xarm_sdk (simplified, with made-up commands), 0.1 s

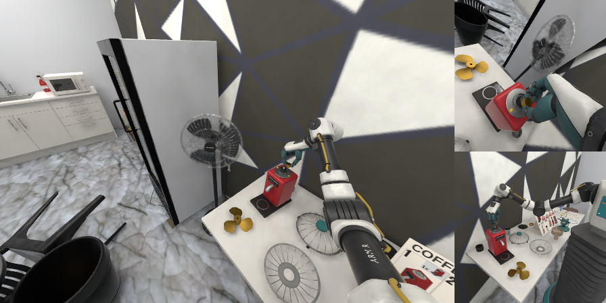R 560 -446 269, 0 0 -100, 75 66 0, 13, tips 15 31 124, 24 61 125, 6 59 126, -10 43 56, -22 41 51. Base. Camera 84 -27 725, 80 -20 -57, -24 -97 0
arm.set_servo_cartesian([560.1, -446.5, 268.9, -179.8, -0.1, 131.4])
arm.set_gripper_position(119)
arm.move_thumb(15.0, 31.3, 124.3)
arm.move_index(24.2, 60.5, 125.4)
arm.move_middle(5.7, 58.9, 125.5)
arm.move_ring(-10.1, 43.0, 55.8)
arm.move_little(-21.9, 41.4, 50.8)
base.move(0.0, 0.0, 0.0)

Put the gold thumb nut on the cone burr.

arm.set_servo_cartesian([572.7, -436.1, 268.6, -179.6, 0.1, 133.7])
arm.set_gripper_position(0)
arm.move_thumb(17.0, 49.0, 118.3)
arm.move_index(22.2, 51.0, 121.9)
arm.move_middle(5.6, 50.2, 121.6)
arm.move_ring(-10.2, 42.6, 55.9)
arm.move_little(-21.3, 40.9, 51.1)
base.move(0.1, 0.0, 0.0)
